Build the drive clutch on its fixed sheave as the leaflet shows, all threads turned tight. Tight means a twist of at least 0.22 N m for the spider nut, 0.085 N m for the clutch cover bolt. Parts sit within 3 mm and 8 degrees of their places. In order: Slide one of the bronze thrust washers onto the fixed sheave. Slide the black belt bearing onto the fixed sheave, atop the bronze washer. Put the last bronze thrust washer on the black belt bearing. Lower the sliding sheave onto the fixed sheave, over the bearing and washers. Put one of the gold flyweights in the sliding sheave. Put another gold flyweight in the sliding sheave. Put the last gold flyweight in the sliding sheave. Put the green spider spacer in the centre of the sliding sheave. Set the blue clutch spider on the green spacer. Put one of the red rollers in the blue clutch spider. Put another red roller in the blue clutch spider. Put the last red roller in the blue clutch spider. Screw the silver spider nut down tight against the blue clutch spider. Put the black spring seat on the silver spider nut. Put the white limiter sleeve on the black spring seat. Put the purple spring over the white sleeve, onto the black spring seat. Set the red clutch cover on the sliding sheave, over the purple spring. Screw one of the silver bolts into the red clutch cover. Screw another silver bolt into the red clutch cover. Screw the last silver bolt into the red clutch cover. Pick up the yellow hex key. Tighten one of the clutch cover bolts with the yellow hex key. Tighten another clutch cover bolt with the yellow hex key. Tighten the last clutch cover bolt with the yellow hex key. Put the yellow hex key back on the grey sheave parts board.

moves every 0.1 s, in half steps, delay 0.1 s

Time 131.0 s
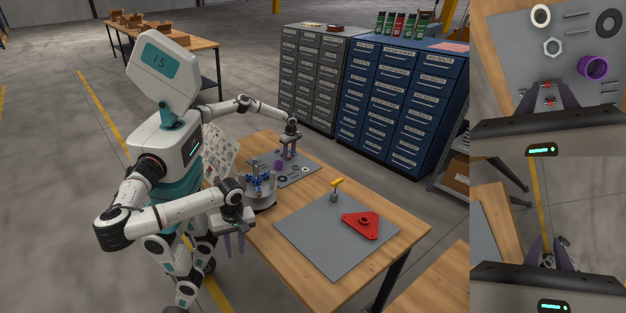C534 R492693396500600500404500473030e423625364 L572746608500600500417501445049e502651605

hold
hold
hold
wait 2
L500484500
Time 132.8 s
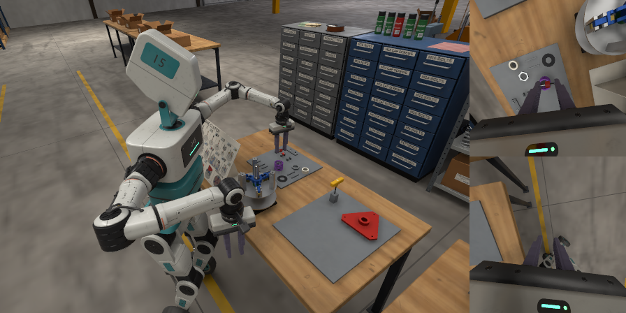C534 R492693396500600500404500473030e423625364 L551708570501600501407501462037e491635615

L446456400498514502500e519472478
L446458400498516502500e525470471
L446456400498516502500e528468464
L448456401498516502500e531466456
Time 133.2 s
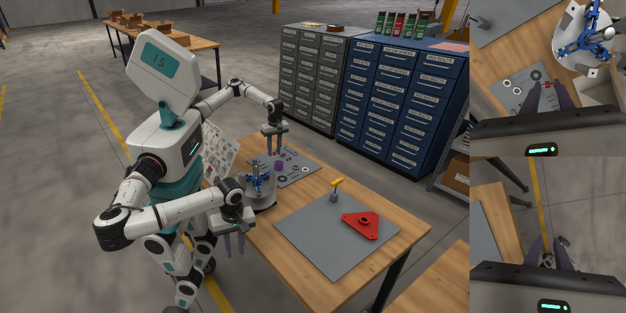C534 R492693396500600500404500473030e423625364 L540698549501600501404501473037e495630610

L448456401498514500500e532464448
L446458402500514500500e531460442
L446462402500516500500
L446482400498516502500
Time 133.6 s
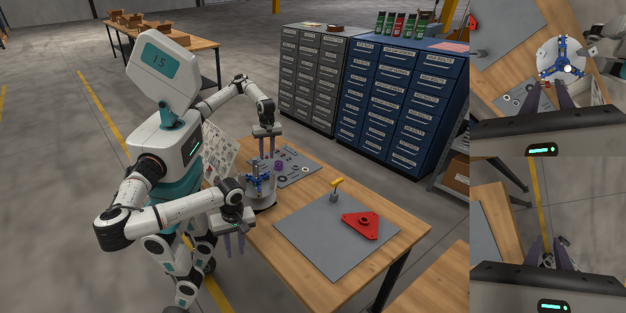C534 R492693396500600500404500473030e423625364 L528689527501600501401501484037e502621599

L448510403498514502500
L461554428498510500500
L477588456498506500500e528528460
L490590481e520532480
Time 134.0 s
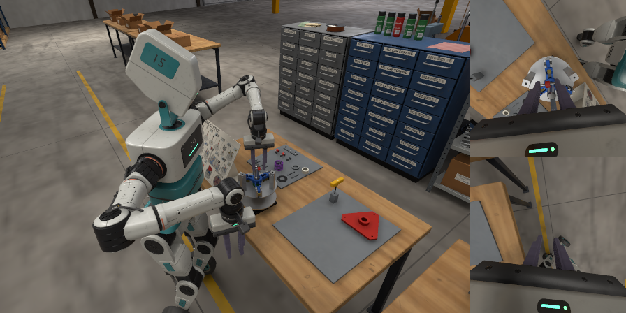C534 R492693396500600500404500473030e423625364 L518695509501600501400501493037e510618583

L497574494498502500500e513530492
L500550500e508524499
L500528500e504514502
Le500502502
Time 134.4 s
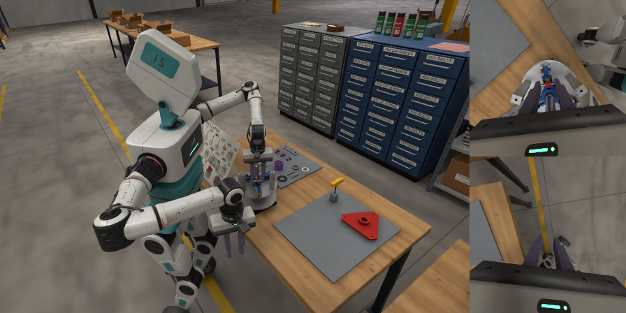C534 R492693396500600500404500473030e423625364 L517709507500600501400500494037e513624580

hold
hold
L502500502
hold
hold
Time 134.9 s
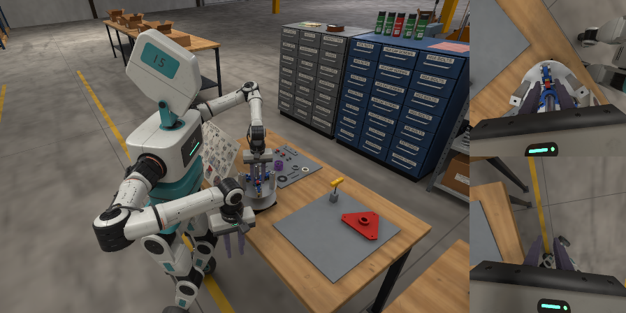C534 R492693396500600500404500473030e423625364 L517710507501600500400501494037e513625580

hold
L500506500
L500514502
L502518502
L500518502498500500500
